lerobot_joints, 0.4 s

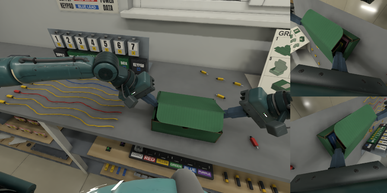R joints 112 64 -121 119 -72 37 -126, 445 -156 112, 27 60 -75, 8 76 64, 0. L joints 87 54 -90 122 84 -48 82, 438 73 113, 28 -59 -76, -12 76 -64, 0. Torso joints 254. Base. Head 15 43. Camera 110 21 448, 71 19 -68, 26 -97 0
{"right_j1.pos": 112.5, "right_j2.pos": 64.0, "right_j3.pos": -120.8, "right_j4.pos": 119.2, "right_j5.pos": -71.6, "right_j6.pos": 36.6, "right_j7.pos": -126.3, "right_grip.pos": 0, "left_j1.pos": 86.6, "left_j2.pos": 53.6, "left_j3.pos": -89.8, "left_j4.pos": 121.6, "left_j5.pos": 84.0, "left_j6.pos": -48.2, "left_j7.pos": 82.3, "left_grip.pos": 0, "t1.pos": 254.3, "forward.pos": 0.0, "left.pos": 0.0, "turn_left.pos": 0.0, "pan.pos": 14.8, "tilt.pos": 42.7}

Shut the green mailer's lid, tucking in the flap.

{"right_j1.pos": 110.6, "right_j2.pos": 65.4, "right_j3.pos": -121.5, "right_j4.pos": 120.0, "right_j5.pos": -72.7, "right_j6.pos": 35.3, "right_j7.pos": -127.7, "right_grip.pos": 0, "left_j1.pos": 86.0, "left_j2.pos": 55.2, "left_j3.pos": -92.1, "left_j4.pos": 122.8, "left_j5.pos": 82.9, "left_j6.pos": -45.8, "left_j7.pos": 81.6, "left_grip.pos": 0, "t1.pos": 254.9, "forward.pos": -0.1, "left.pos": 0.0, "turn_left.pos": 0.0, "pan.pos": 14.8, "tilt.pos": 42.7}
